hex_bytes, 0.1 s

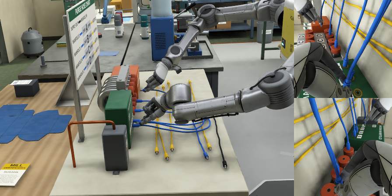R -36 638 1719, -77 63 5, -3 4 -100, 2, tips 16 38 135, 17 63 135, 7 49 67, -11 46 60. L -49 638 1345, -77 63 0, -3 -4 -100, 2, tips 16 -37 134, 17 -62 135, 7 -48 67, -11 -47 60. Base. Camera 724, -2 37 93, 100 5 0

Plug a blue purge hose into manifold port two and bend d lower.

7FB806800800800800FFF8008008008008008008008008008008008007FE803807800800800FFF800800800800800800800800800800800800800800800
